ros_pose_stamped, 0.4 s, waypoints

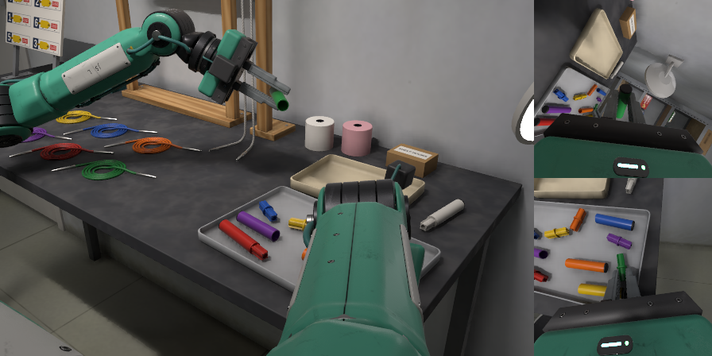R 539 -469 20, 57 17 -81, 28 -96 -1, 12. L 702 -194 175, 36 -82 -45, 36 -33 87, 18. Camera 52 -691 435, 70 56 -45, 62 -78 -1
right_pose: {position: {x: 0.5394, y: -0.4686, z: 0.0202}, orientation: {x: -0.941, y: -0.132, z: -0.307, w: 0.048}}
right_gripper: {position: 0.0118}
left_pose: {position: {x: 0.7015, y: -0.1940, z: 0.1746}, orientation: {x: 0.813, y: 0.257, z: 0.057, w: 0.520}}
left_gripper: {position: 0.0180}

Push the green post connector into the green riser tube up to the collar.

right_pose: {position: {x: 0.5487, y: -0.4452, z: 0.0758}, orientation: {x: -0.939, y: -0.162, z: -0.287, w: 0.097}}
right_gripper: {position: 0.0000}
left_pose: {position: {x: 0.7013, y: -0.1937, z: 0.1748}, orientation: {x: 0.813, y: 0.257, z: 0.057, w: 0.520}}
left_gripper: {position: 0.0000}
